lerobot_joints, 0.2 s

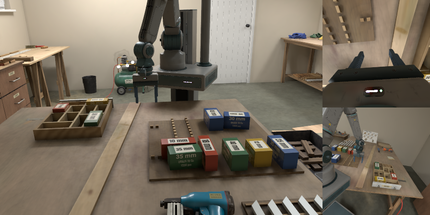R joints -21 33 -20 128 28 24 -49, 449 28 109, 0 0 -100, 45 -89 0, 75. Torso joints 588. Base. Camera 1479 576 485, -86 -39 -34, -41 91 -3
{"j1.pos": -21.4, "j2.pos": 32.5, "j3.pos": -20.4, "j4.pos": 127.9, "j5.pos": 28.4, "j6.pos": 23.7, "j7.pos": -49.1, "grip.pos": 68, "t1.pos": 587.5, "forward.pos": 0.0, "left.pos": 0.0, "turn_left.pos": 0.0}

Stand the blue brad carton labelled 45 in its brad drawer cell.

{"j1.pos": -29.5, "j2.pos": 32.2, "j3.pos": -20.2, "j4.pos": 128.8, "j5.pos": 28.9, "j6.pos": 23.2, "j7.pos": -41.5, "grip.pos": 68, "t1.pos": 587.5, "forward.pos": 0.0, "left.pos": 0.0, "turn_left.pos": 0.0}
